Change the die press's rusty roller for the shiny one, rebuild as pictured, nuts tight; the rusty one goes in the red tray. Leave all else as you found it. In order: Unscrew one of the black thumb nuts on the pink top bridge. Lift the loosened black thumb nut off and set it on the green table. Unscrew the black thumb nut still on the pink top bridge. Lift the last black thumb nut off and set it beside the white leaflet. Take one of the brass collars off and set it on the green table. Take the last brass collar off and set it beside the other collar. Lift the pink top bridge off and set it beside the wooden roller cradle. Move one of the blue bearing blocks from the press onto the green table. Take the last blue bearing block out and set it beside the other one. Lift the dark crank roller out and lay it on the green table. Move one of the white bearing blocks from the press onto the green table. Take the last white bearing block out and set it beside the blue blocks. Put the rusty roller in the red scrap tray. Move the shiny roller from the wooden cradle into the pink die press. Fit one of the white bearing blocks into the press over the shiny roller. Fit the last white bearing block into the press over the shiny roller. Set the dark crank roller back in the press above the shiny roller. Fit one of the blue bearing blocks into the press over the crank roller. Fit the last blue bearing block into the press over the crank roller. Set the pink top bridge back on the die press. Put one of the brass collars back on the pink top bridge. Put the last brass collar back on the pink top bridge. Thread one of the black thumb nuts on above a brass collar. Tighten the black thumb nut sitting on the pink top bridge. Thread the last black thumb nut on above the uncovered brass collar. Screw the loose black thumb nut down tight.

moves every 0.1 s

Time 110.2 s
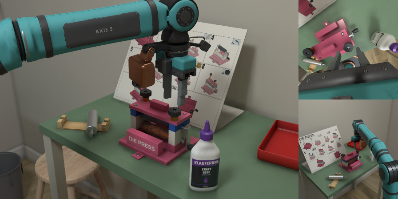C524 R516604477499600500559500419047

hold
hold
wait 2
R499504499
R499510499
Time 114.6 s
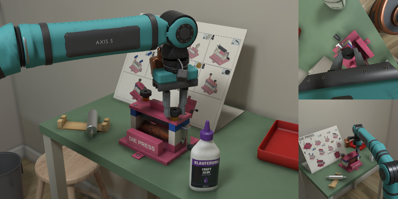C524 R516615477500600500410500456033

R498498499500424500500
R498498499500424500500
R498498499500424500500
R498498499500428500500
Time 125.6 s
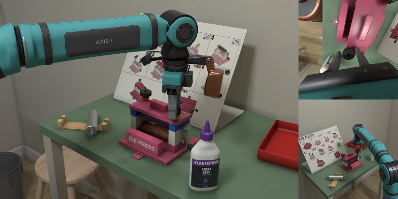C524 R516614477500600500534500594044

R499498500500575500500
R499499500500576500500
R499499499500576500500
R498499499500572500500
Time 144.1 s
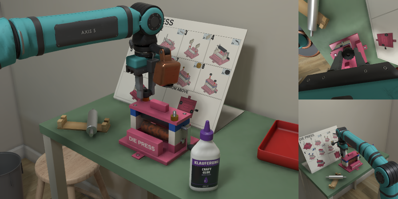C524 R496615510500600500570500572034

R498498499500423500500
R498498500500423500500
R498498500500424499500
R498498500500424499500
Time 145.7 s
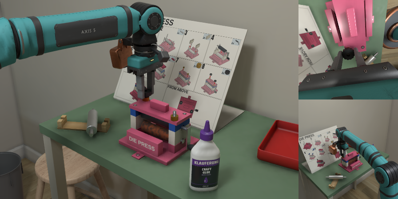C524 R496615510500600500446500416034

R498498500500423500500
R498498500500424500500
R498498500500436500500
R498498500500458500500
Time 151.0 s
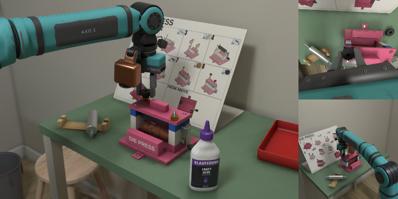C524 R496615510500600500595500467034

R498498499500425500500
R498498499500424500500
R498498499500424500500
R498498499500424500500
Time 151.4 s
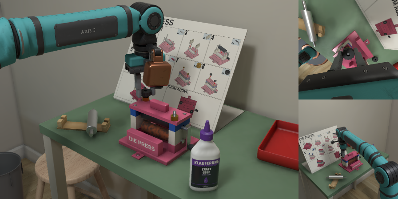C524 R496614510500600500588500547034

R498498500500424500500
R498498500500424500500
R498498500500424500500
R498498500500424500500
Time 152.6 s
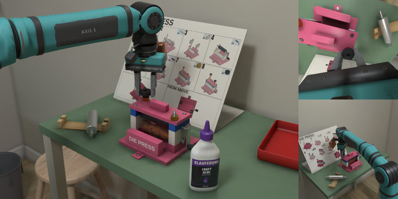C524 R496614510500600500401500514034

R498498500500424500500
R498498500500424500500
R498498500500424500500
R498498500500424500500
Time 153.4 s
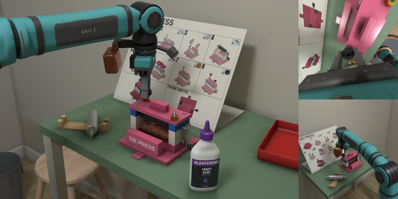C524 R496614510500600500496500400034

R498498500500447500500
R498498500500470500500
hold
hold
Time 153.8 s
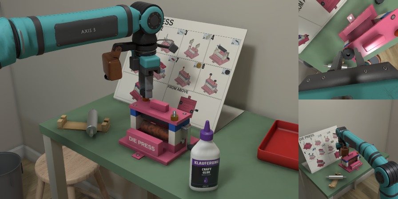C524 R496614510500600500540500409034

hold
hold
R498499500500500500510
hold
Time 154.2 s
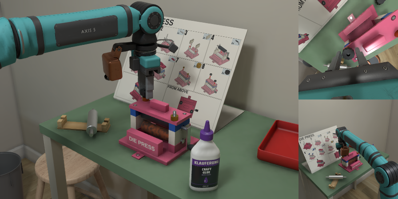C524 R496614510500600500541500409044

hold
R499498499
R499498499500513500500
R499498499500535500500
R499499499500556500500
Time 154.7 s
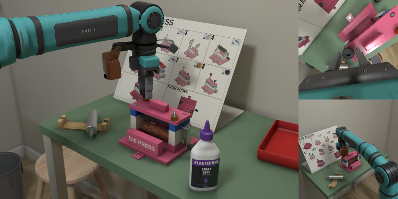C524 R496614510500600500531500405044

R499499500500569500500
R499499500500574500500
R498498500500576500500
R498498499500576499500
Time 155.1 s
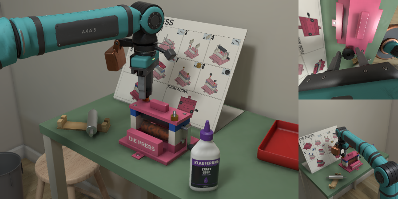C524 R496614510499600499455499411044

R498498499500576499500
R499498499500576499500
R499499500501576499500
R499499500501576499500
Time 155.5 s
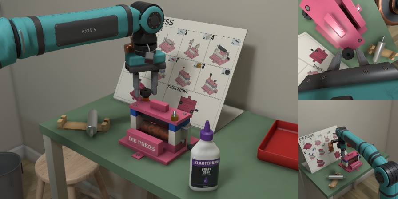C524 R496614510500600499404500474044

R498499499501576499500
R498498499500576500500
R498498499500576500500
R499499500500575500500
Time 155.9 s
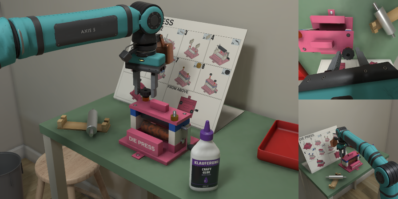C524 R496614510500600500416500554044

R499499500500575500500
R499499500500576500500
R499498499500576500500
R499498499500576500500
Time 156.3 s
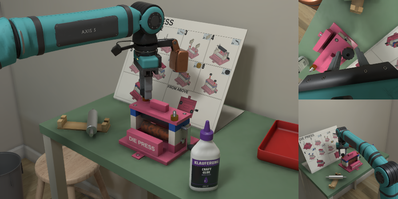C524 R496614510499600500483500599044

R498498499500576499500
R498499500499576500500
R498499500499576500500
R499499500500576500500
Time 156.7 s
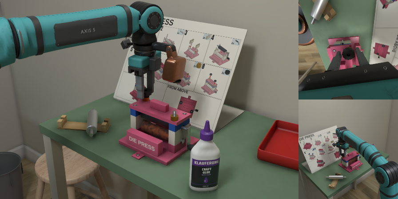C524 R496614510500600500562500578044

R499499500500576500500
R499498499500576500500
R498498499500575500500
R499499499500575500500
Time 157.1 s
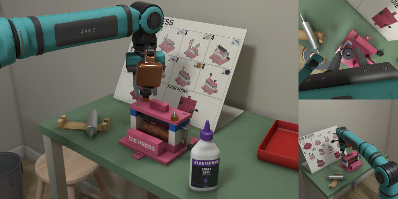C524 R496614510500600500600500507044

R498499500500576500500
R499499500500564500500
R499499500500541501500
hold
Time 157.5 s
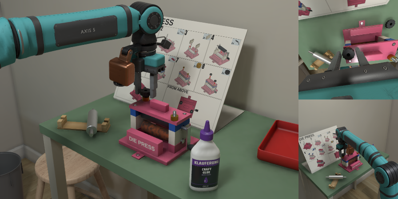C524 R496614510500600500579500439044

R499498499500506500500
R498498499500502500482
hold
R498498500500500500500
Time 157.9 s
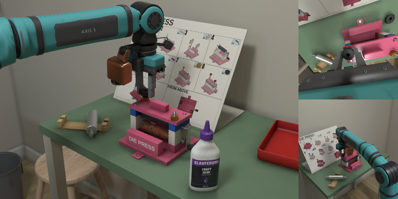C524 R496614510500600500575500434034

hold
R498499500500487500500
R498498500500465500500
R498498500500444500490
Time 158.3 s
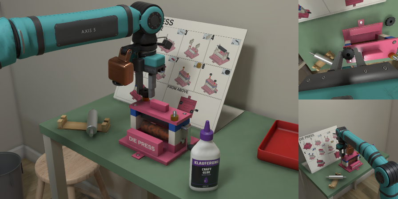C524 R496614510500600500582500443034

R498498500500430500500
R498498500500425500500
R498498500500424500500
R498498500500424500500
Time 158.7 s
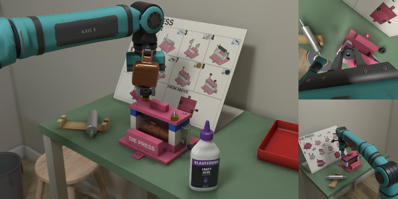C524 R496614510500600500598500517034

R498498500500424500500
R498498500500423500500
R498498500500423500500
R498498500500423500500
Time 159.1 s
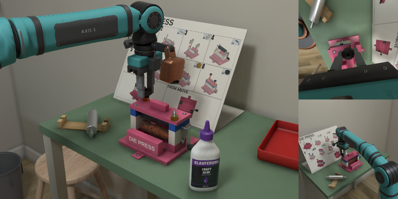C524 R496614510500600500553500585034

R498498500500424500500
R498498500500424500500
R498498500500423500500
R498498500500423500500
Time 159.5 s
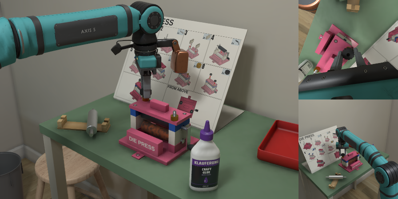C524 R496614510500600500473500596034

R498498500500423500500
R498498500500424500500
R498498500500423500500
R498498499500423500500
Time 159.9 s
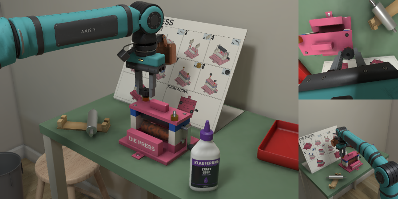C524 R496614510500600500411500545034

R498498499500423500500
R498498499500424500500
R498498500500424500500
R498498500500424500500
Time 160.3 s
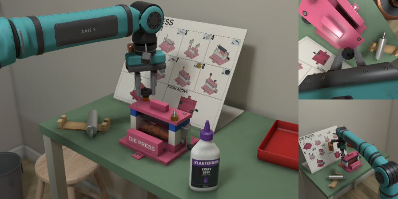C524 R496614510500600500407500464034

R498498500500424500500
R498498500500423500500
R498498500500423500500
R498498500500423500500
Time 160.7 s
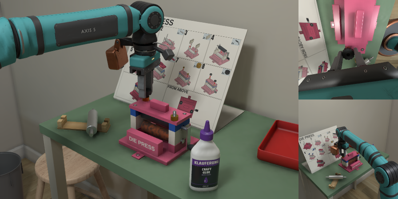C524 R496614510500600500465500406034

R498498500500424500500
R498498500500437500500
R498498500500459500500
R498499500500480500500
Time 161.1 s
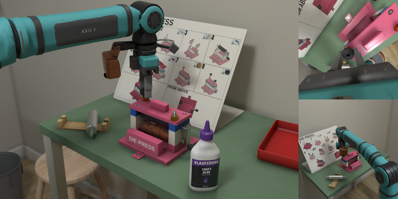C524 R496614510500600500535500406034

hold
hold
hold
R498499500500500500510
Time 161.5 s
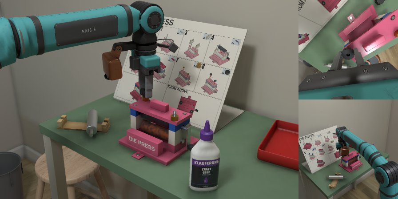C524 R496614510500600500541500409034

hold
R499498499
R499498499
R499498499500504500500
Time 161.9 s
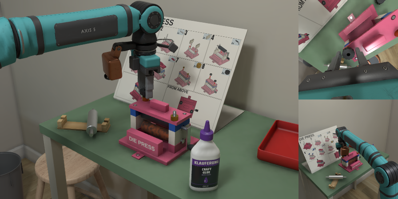C524 R496614510500600500541500409044

R499499500500522500500
R499499500500544500500
R499499500500562500500
R499498499500571500500
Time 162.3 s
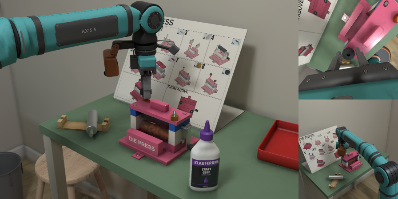C524 R496614510500600500506500400044

R498498499500573499500
R498498499500574499500
R498498499500574499500
R499499499501574500500
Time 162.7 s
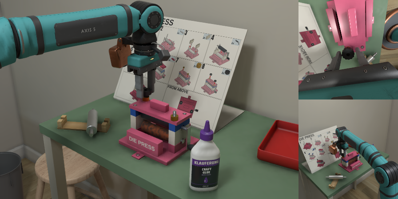C524 R496614510500600500432500427044

R499499500501574500500
R499499500501574500500
R498498500500574500500
R498498499500570500500
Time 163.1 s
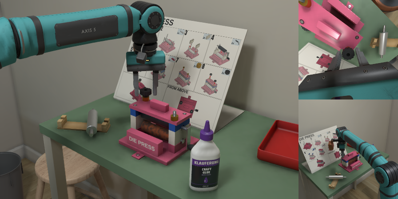C524 R496614510500600500400500499044

R499498499500552500500
hold
hold
R498499500500503499482
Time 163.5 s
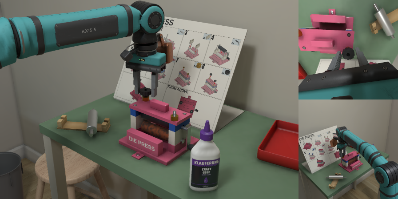C524 R496614510499600500410499543044

hold
hold
hold
R498499499500496500500
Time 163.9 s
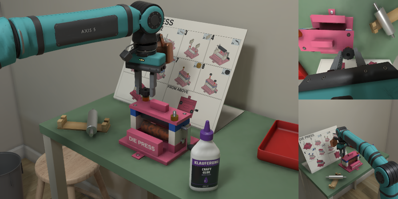C524 R496614510500600500410500544034

R498498499500477500500
R498498499500455500500
R498498499500437500500
R498498499500429500500
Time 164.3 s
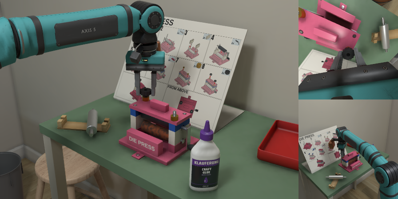C524 R496614510500600500400500499034

R498497499500427500500
R498497500500426500500
R498497500500426500500
R499498500500426500500
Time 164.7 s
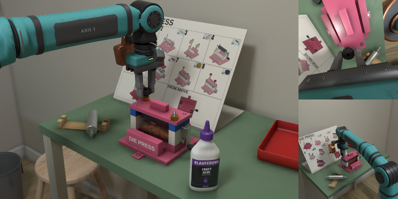C524 R496613510500600500432500427034

R499498500500426500500
R499498499500426500500
R499497499500426500500
R499497499500430500500
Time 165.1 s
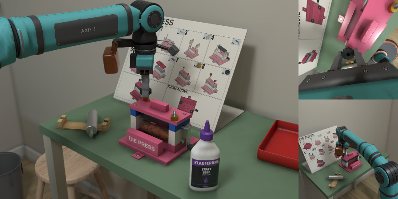C524 R496613510500600500507500400034

R499498500500448500500
hold
hold
R498498499
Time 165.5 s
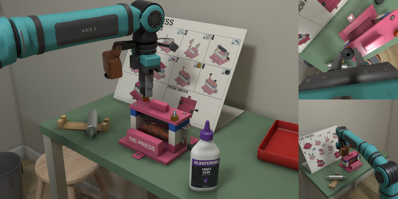C524 R496613510499600500541500409034

hold
hold
R499492500
R499486501
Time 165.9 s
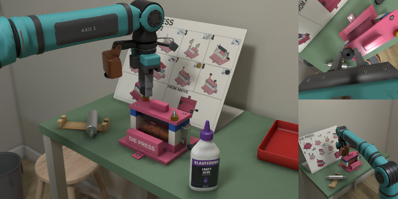C524 R496612510499600500541500409034

R501477507500505499500
R503474515500511500500
R506484528500521500500
R509500539500529500500
